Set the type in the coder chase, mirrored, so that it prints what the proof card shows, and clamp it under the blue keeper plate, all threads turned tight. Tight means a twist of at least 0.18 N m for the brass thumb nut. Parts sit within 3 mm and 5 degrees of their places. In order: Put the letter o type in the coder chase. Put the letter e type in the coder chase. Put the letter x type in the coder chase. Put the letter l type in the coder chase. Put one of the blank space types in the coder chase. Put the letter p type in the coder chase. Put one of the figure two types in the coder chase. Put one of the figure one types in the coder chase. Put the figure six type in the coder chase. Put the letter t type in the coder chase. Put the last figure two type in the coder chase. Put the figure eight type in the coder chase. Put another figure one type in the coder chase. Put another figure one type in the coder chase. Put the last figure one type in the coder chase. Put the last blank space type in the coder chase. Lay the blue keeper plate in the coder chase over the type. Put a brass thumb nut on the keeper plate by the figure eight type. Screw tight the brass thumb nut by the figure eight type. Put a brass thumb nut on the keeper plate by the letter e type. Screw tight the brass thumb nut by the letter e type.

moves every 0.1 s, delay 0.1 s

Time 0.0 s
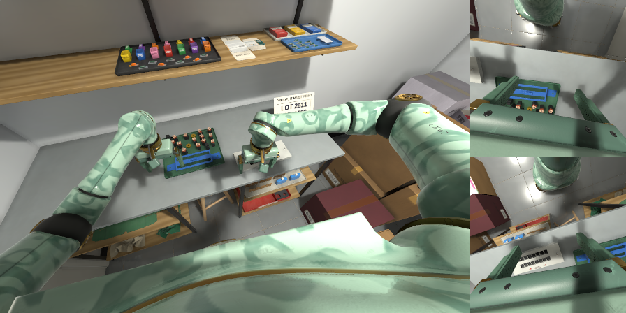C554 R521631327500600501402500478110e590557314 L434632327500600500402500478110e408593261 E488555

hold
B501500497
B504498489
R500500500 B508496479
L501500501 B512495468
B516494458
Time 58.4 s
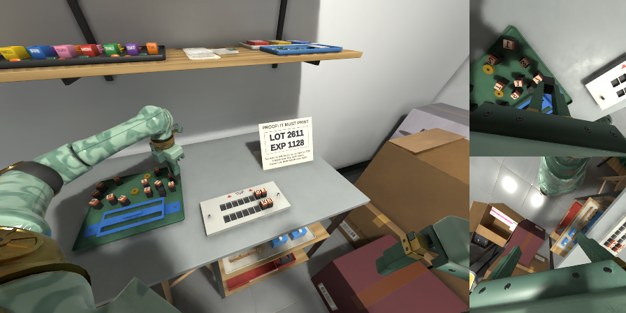C540 R573575261500600500410500543110e630532219 L445610351499600500584501445017e393567304 E526540

L561500484500517499500
L560501484500517500500
L560501484500517500500
L560501485500517499500
L560502485500517499500
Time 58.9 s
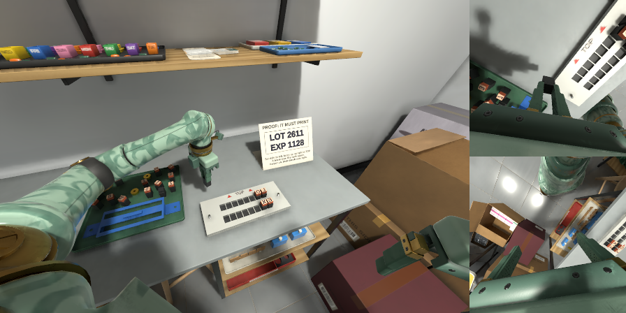C540 R573575261500600500410500543110e630532219 L477610344499600500563501422017e414573315 E526540

L555502487500515499500e549511509
L548503489500514499500e543507506
L538504491500511499500e533501504
L529504494500508500500
L521505496500506500500
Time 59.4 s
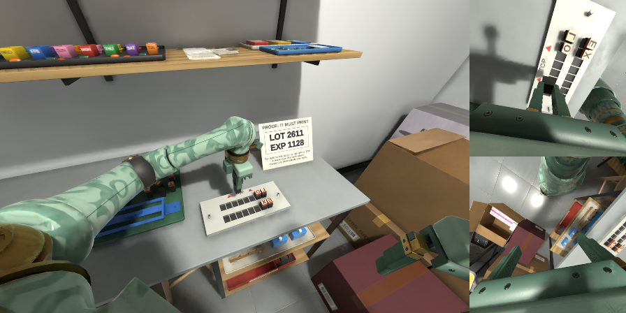C540 R573575261500600500410500543110e630532219 L504612338499600500540500408017e437576321 E526540

L514506497500504499500
L508505498500502499500
L504502499
L501500499501501500500
hold
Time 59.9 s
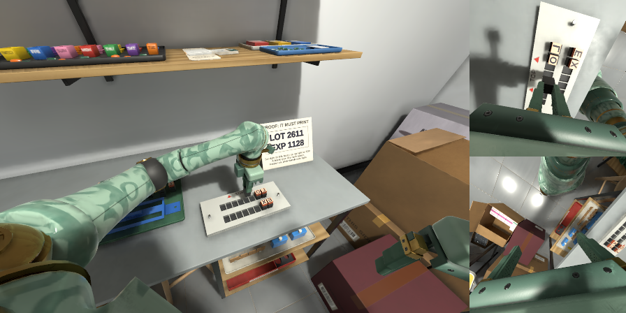C540 R573575262500600500410500543110e630532219 L511615337500600499534500406017e444578320 E526540

L499499500500500500500
hold
hold
hold
L500502499
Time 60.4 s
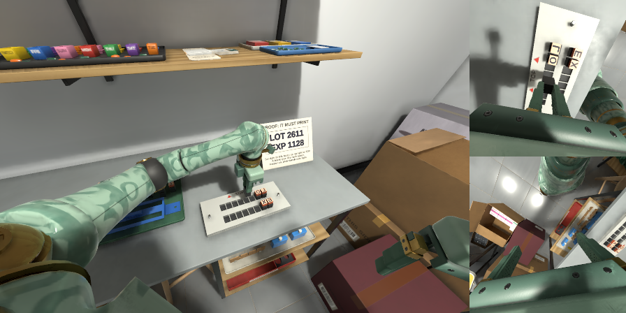C540 R573575262500600500410500543110e630532219 L511614337500600500534500406017e444578320 E526540

L500506499
L500513500
L500518500
L500517499
L499514500
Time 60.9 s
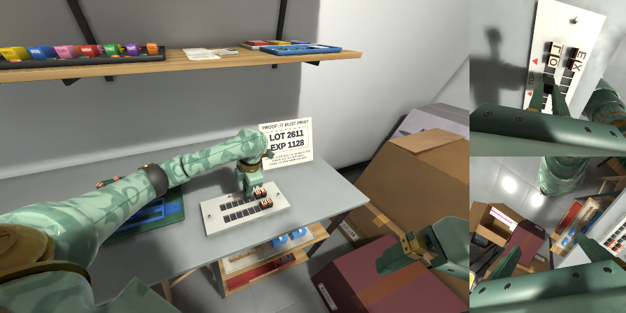C540 R573575262500600500410500543110e630532219 L511620337499600499534500406017e444582318 E526540

L499511500
L500508499
L500507499
L500506500
L500504500
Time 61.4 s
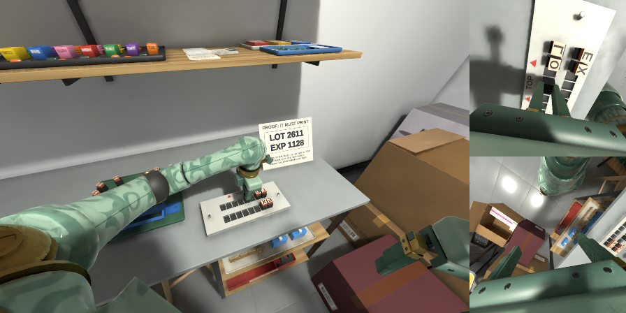C540 R573575262500600500410500543110e630532219 L511625337500600500534500406017e444586316 E526540

hold
hold
hold
L500500500500500500510
L500500500500500500509
hold
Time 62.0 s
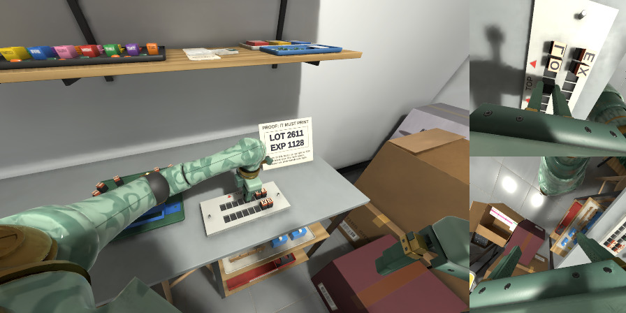C540 R573575262500600500410500543110e630532219 L511626337499600500534500406019e444587315 E526540

hold
L499495499
L499487499
L495483500500499500500
L486484500500496500500
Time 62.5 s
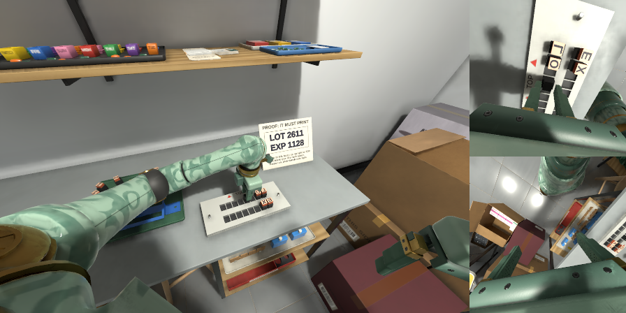C540 R573575262500600500410500543110e630532219 L511624336500600500534500406026e444585316 E526540

L473488499500493500500
L461490499500490500500e462493500
L449493499500488500500e452493495
L440494499499485500500e443490490
L435495499499483500500e439486484
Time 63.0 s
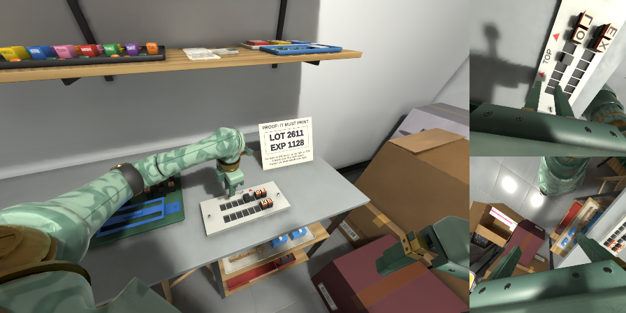C540 R573575261500600500410500543110e630532219 L496618336500600500546500411026e428580317 E526540

L434496498499483500500e440484479
L433497498499483501500
L433498499499483501500
L433499499500483501500
L433500498500483500500
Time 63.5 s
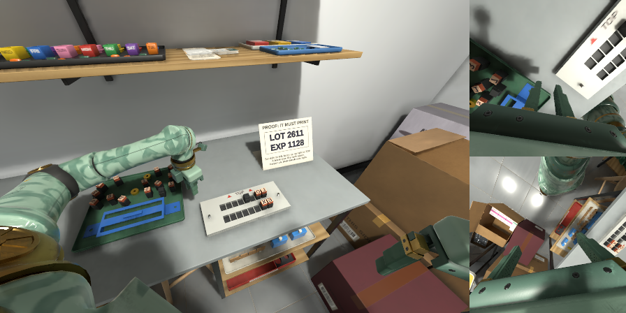C540 R573575261500600500410500543110e630532219 L462616335500600499571500429026e397571305 E526540

L433500498500484500500
L434500499499484500500
L435500499500484501500
L435501500500484501500
L438502500501484500500e498449480
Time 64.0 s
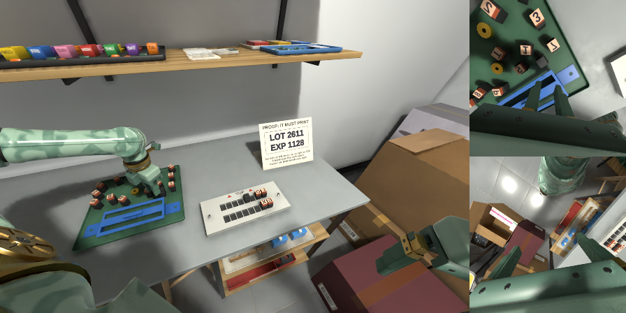C540 R573575261500600500410500543110e630532219 L424617334499600499590500456026e377537289 E526540

L444503500501485500500
L453504499500488500500
L462505499500491500500
L472507499500493500500
L481509499500495500500
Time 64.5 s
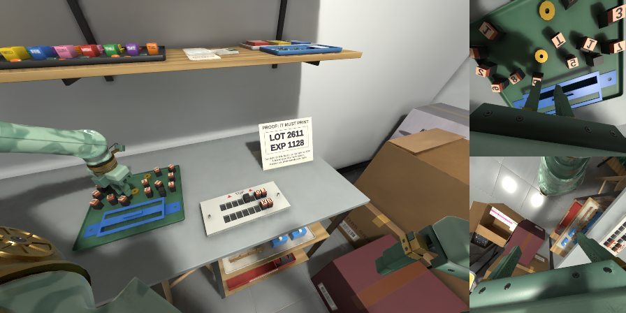C540 R573575261500600500410500543110e630532219 L399619334500600500597500477026e377521281 E526540

L488508499500497501500
L493505500500498501500
L497502499
L499501499
hold
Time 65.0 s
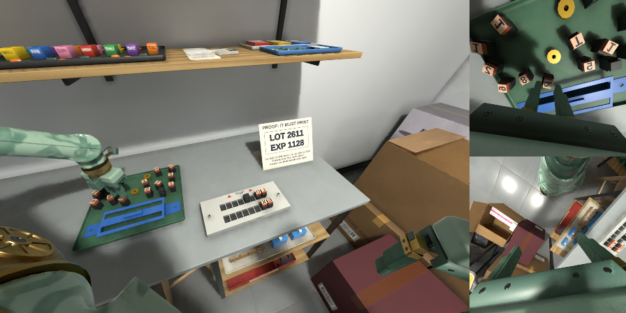C540 R573575261500600500410500543110e630532219 L394622334499600499598500482026e376521281 E526540

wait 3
L500504500
L500509499
L500511499
L500511500
L500508500
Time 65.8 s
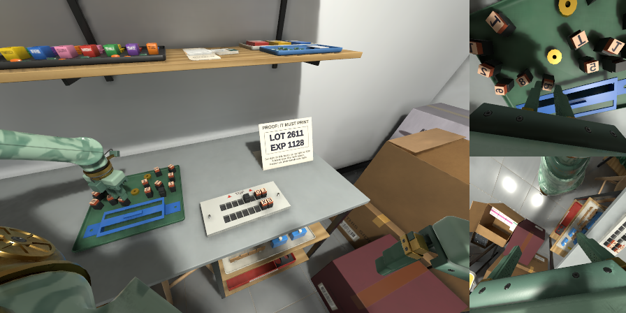C540 R573575261500600500410500543110e630532219 L394625334499600499598500481026e376523282 E526540

L500505500
L500502500
L500501500500500500474
hold
hold
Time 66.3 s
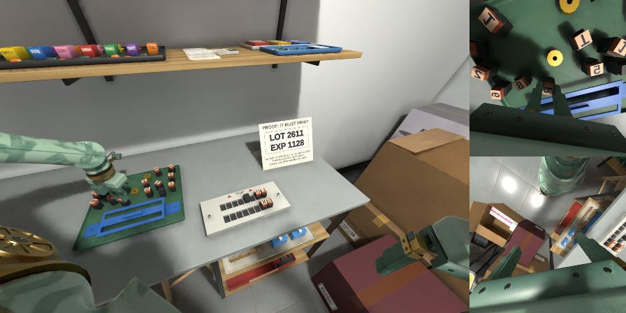C540 R573575262500600500410500543110e630532219 L394628334499600499598501481021e376525283 E526540

hold
L500498499
L500492499
L500483500
L500471500
L502465499500501499500
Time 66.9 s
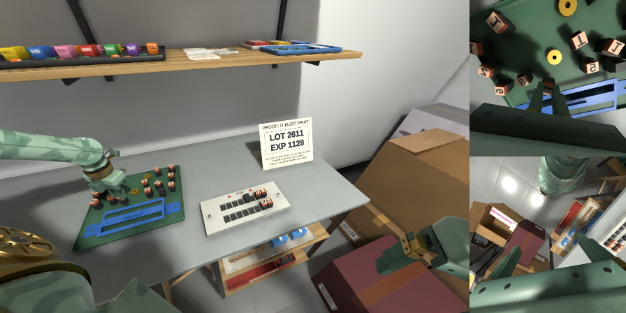C540 R573575261500600500410500543110e630532219 L394623334499600499598501481017e376523282 E526540

L509472498500502499500
L519484498500504500500
L531492498500507500500
L543494498500510500500
L554494497500513500500
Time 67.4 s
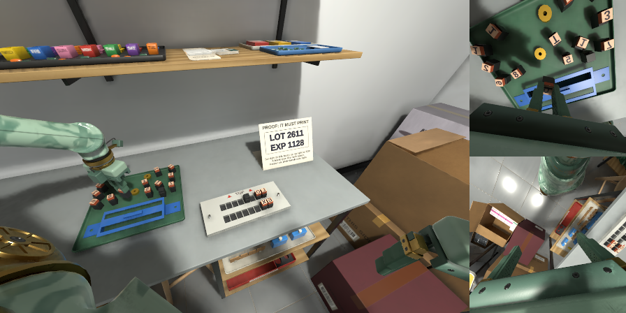C540 R573575262500600500410500543110e630532219 L402613333500600500597500475017e377516279 E526540

L560495496500514500500
L564496496499515499500
L564497496499515499500
L558498496499513499500e508599521
L553498497500512499500e522596522
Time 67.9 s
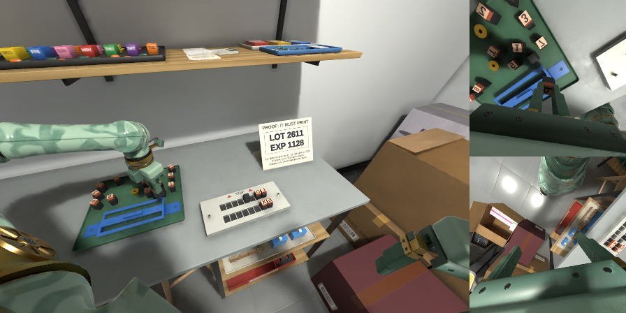C540 R573575261500600500410500543110e630532219 L435611331499600499586500450017e378536290 E526540

L557497498501513500500
L562498497501515501500
L565498497501515500500
L564499496500515500500
L563499496500515500500
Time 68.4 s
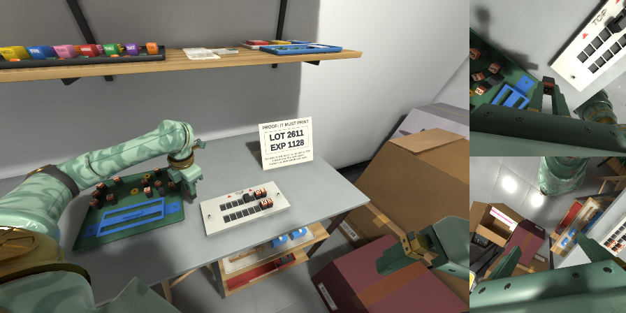C540 R573575261500600500410500543110e630532219 L463610330499600500573500432017e397571305 E526540

L563499496500515499500
L564500495500515499500
L563501495500515499500
L559502496500514499500
L553503496500513499500e549499508
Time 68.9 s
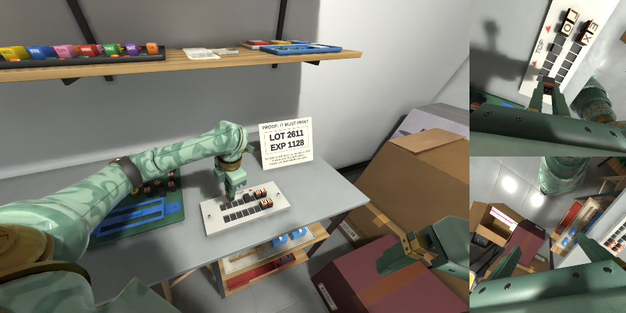C540 R573575261500600500410500543110e630532219 L496610329499600499552500415017e428576319 E526540

L543504497501510499500e539497505
L534505498500508499500
L525506498500506499500
L517508499500504499500
L510507499500502499500
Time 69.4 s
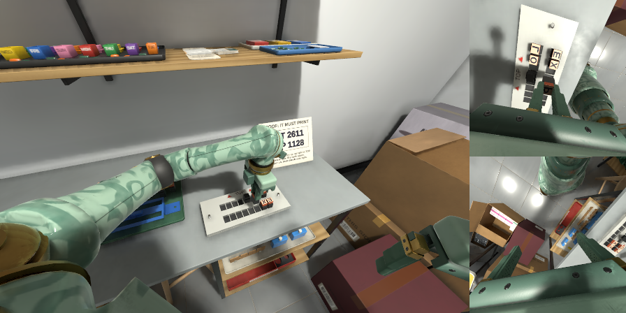C540 R573575261500600500410500543110e630532219 L518612327499600500536500407017e449576321 E526540

L505504499
L502501499500501500500
hold
hold
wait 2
L500502500
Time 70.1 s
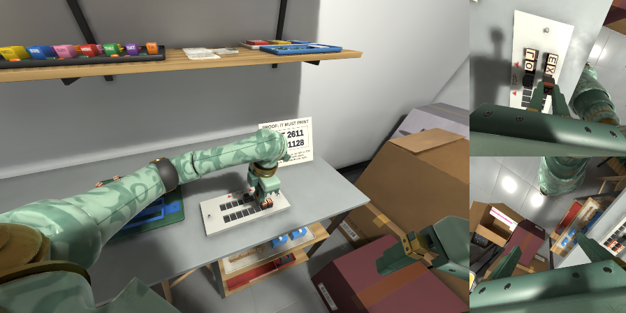C540 R573575261500600500410500543110e630532219 L521614327500600500534500406017e452578320 E526540

L500506500
L500513500
L500518500
L500518499
L500514499
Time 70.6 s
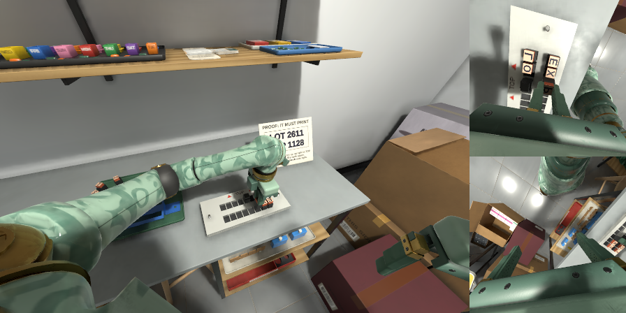C540 R573575261500600500410500543110e630532219 L521620327499600499534500406017e452582318 E526540

L500511500
L500508500
L500507500
L500508500
L500505500
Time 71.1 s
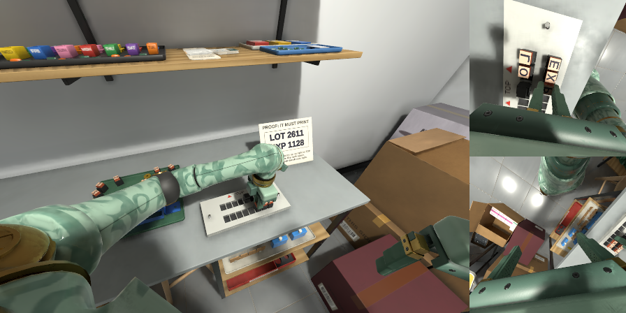C540 R573575261500600500410500543110e630532219 L521625327499600499534500406017e452586315 E526540

hold
hold
L500500499500500500510
L500500499500500500509
hold
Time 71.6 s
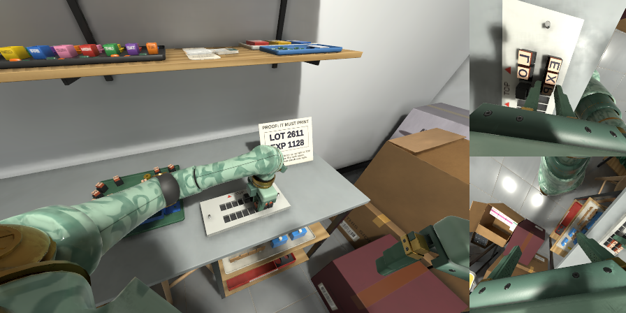C540 R573575261500600500410500543110e630532219 L521626327499600500534500406027e452587315 E526540

hold
L500495500
L500487500e501494503
L495483502500498500500
L487484505500494500500
L475488510500488500500
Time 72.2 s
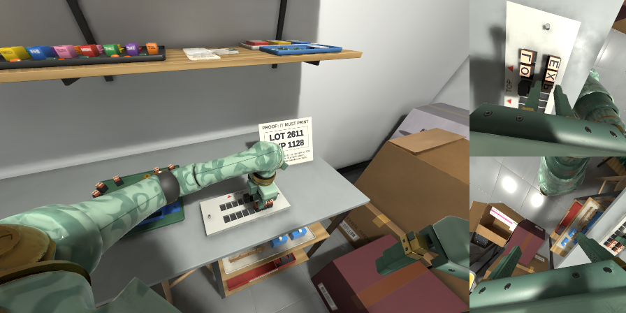C540 R573575261500600500410500543110e630532219 L520622328499600500535500406026e452585316 E526540

L464491515500483500500
L453492520500478500500
L444493523500474500500e449490500
L440495525500472500500e448490495
L439497525499472500500e449489491
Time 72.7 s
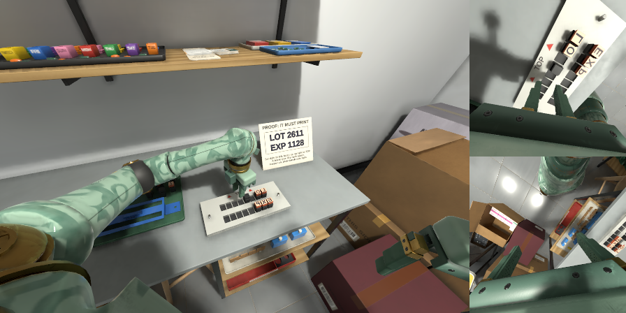C540 R573575261500600500410500543110e630532219 L503618335500600500559500420026e432579319 E526540

L439497526499472500500e452487489
L438498526500471501500e455486487
L438498526500471501500e459485485
L438499526500471500500
L439500525500471500500
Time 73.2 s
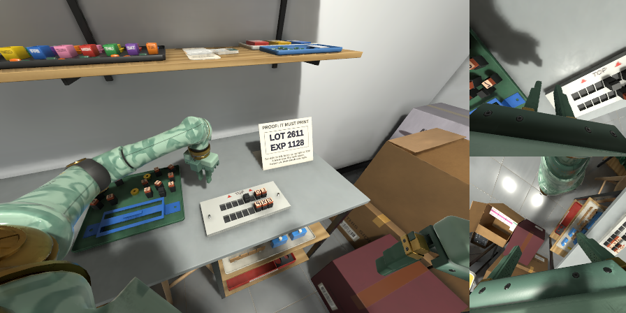C540 R573575261500600500410500543110e630532219 L471616348500600500592500460026e408572312 E526540

L439501525500472501500
L439501526500472501500
L439502526501471500500
L442503524501473500500
L448504521500476501500
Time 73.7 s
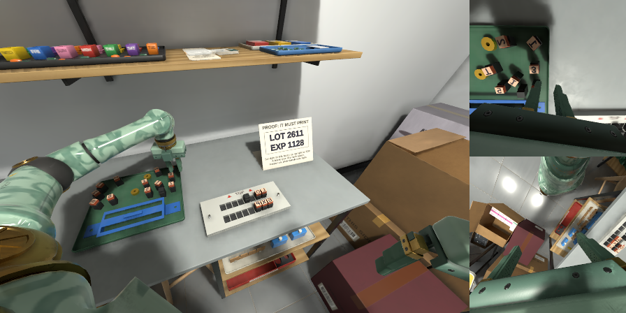C540 R573575261500600500410500543110e630532219 L436617363500600499599500517026e394565305 E526540

L457505518500480501500
L466506514501484500500
L474507510501488500500
L482508507500492501500
L490508505500495501500
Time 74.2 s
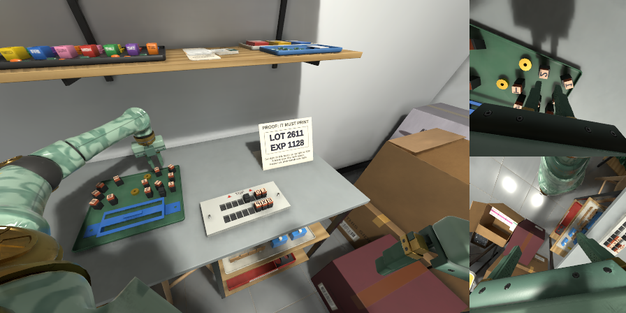C540 R573575261500600500410500543110e630532219 L416620371500600499588500547026e391563303 E526540

L495506503
L497503501501499500500
hold
hold
hold
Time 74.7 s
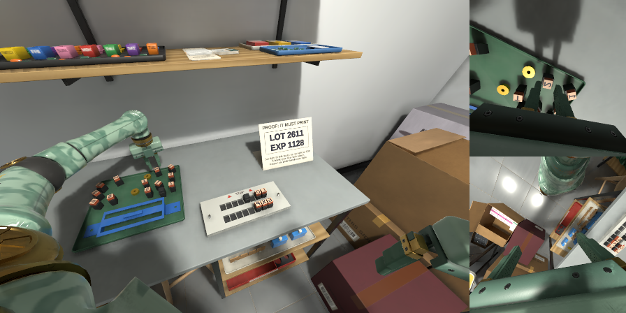C540 R573575262500600500410500543110e630532219 L411623373500600500585500553026e392564304 E526540

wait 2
L500504499
L501508499
L501511500
L500511500
L499509500
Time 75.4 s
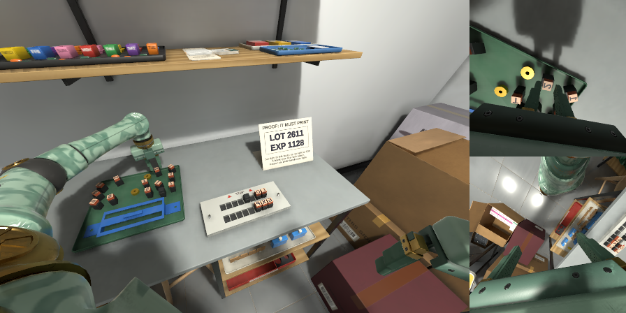C540 R573575262500600500410500543110e630532219 L412626373500600500585500553026e393565304 E526540

L499505499
L500502499
L501500500500500500474
hold
hold
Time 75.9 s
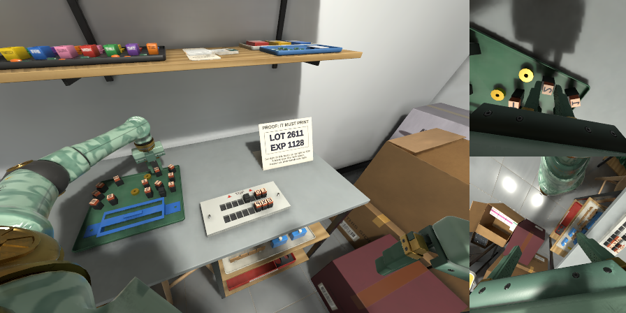C540 R573575262500600500410500543110e630532219 L411628373500600500585500553026e393566304 E526540

hold
L500498499
L500492499
L499483499
L499472500
L501465499500499500500
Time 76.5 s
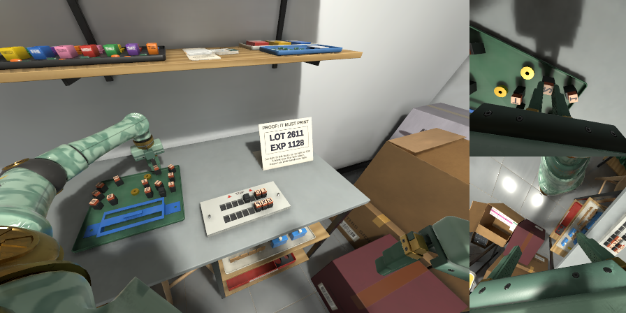C540 R573575261500600500410500543110e630532219 L411624373500600500585500553017e392565304 E526540

L509472496500496500500
L517482492499493500500
L530490487499488500500
L541492484500483500500
L550494479500479500500
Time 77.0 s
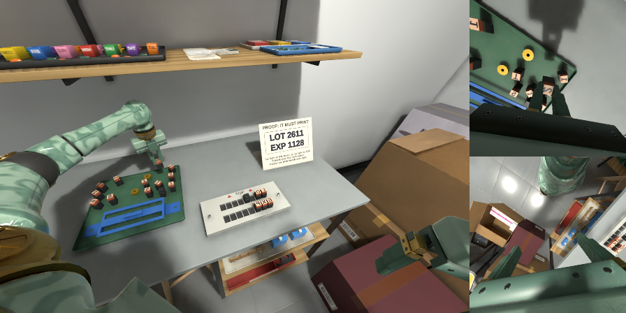C540 R573575262500600500410500543110e630532219 L419613370500600500579500562017e391560304 E526540

L556494476500477499500
L560495475499476499500
L561496475499476499500
L560497475499476499500
L560498474500475500500
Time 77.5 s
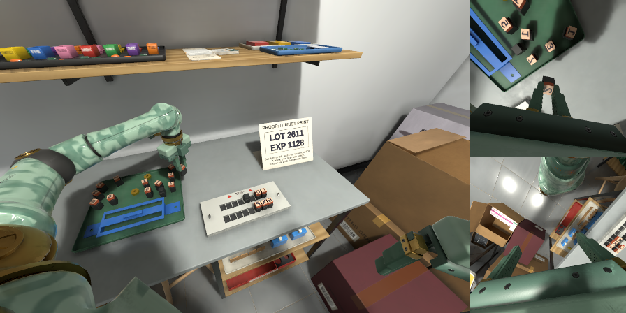C540 R573575262500600500410500543110e630532219 L450610357499600500544500590017e396562308 E526540

L560498474500475500500
L560498475500475499500
L560499475499475499500
L559501475499476499500
L554502477500478500500e541504515
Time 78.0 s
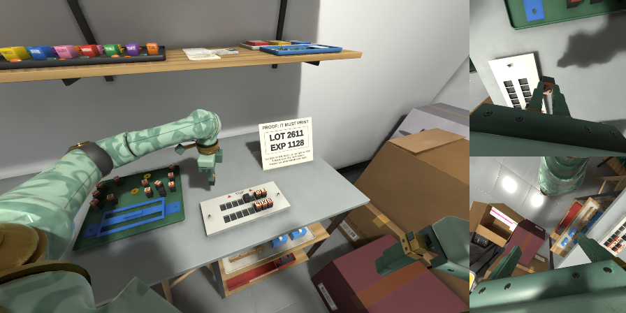C540 R573575262500600500410500543110e630532219 L482610344499600499500501600017e413564318 E526540

L547502480500480500500e538504511
L537503484500484499500
L529504487500488499500
L521506491500491499500
L514506494500494500500
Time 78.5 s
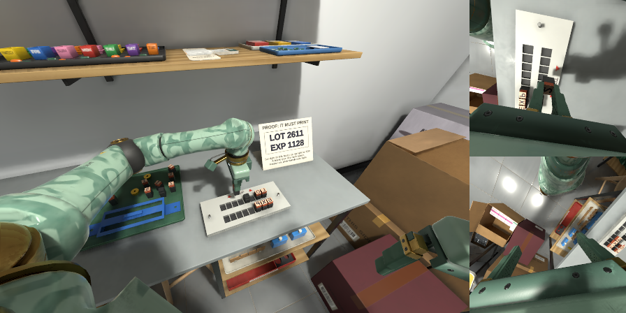C540 R573575262500600500410500543110e630532219 L501612336499600499472501596017e431566324 E526540

L508505496500497500500
L504503497
L501502499500499499500
hold
hold
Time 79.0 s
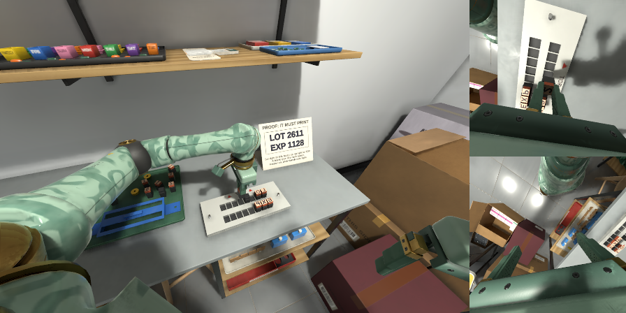C540 R573575262500600500410500543110e630532219 L506615335500600499466501594017e435567324 E526540

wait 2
L500502499
L500505499
L500512500
L499518500
L499518500
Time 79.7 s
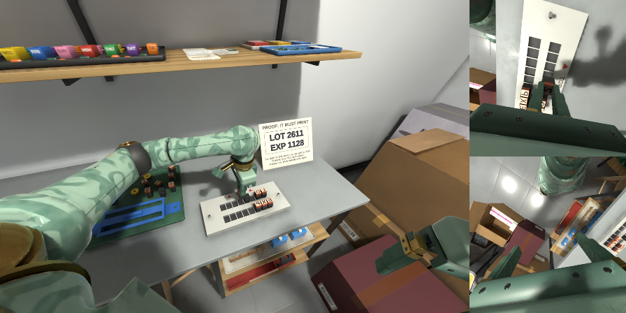C540 R573575262500600500410500543110e630532219 L506616335500600499466501594017e435569324 E526540

L500515499501500500500
L500510499
L500508499
L500507500
L500507500
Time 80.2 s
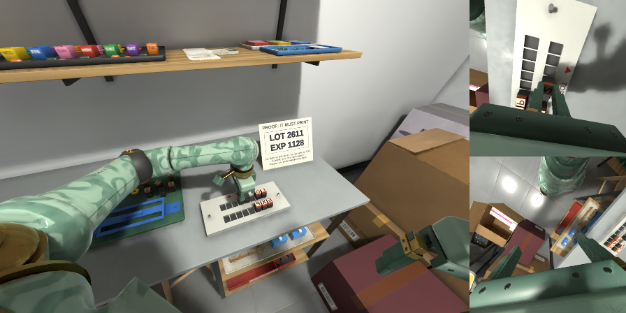C540 R573575262500600500410500543110e630532219 L506624335500600500466500594017e435573322 E526540

L500504500
hold
hold
L500500499500500500510
L500500499500500500509
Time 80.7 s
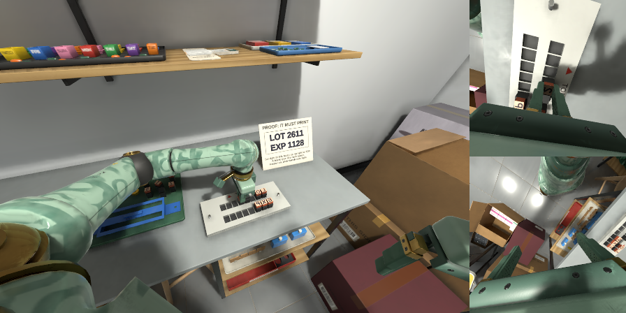C540 R573575262500600500410500543110e630532219 L506626335500600500466500594017e435574322 E526540

L499498499
L499491500
L498484501
L492482504500503500500
L483485509500506500500e486494500
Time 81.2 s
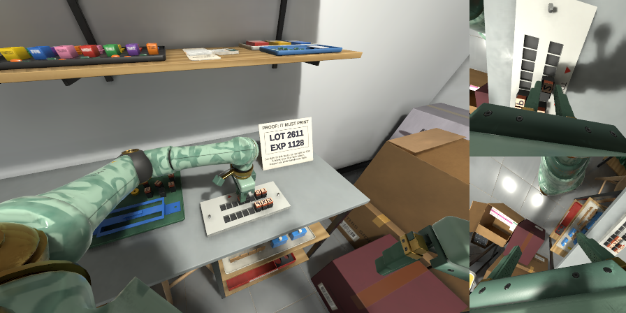C540 R573575262500600500410500543110e630532219 L505623335500600500466500594026e434572322 E526540

L470489516500509500500e476496497
L460491521500513500500e468496494
L451493526500516500500
L445494530500518500500
L442496531500518501500
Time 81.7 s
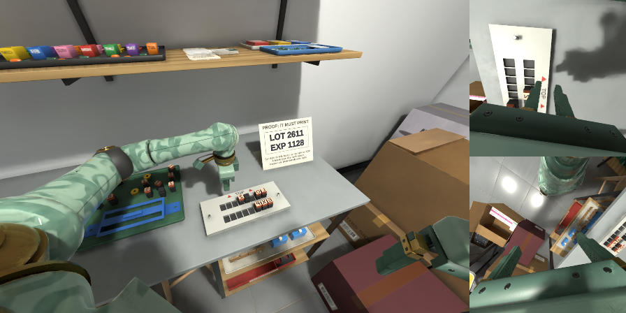C540 R573575261500600500410500543110e630532219 L489617344500600500485500599026e421569320 E526540

L442497531500519501500
L442498532500519500500
L443499532500519500500
L442501531500519501500
L444502530501519501500
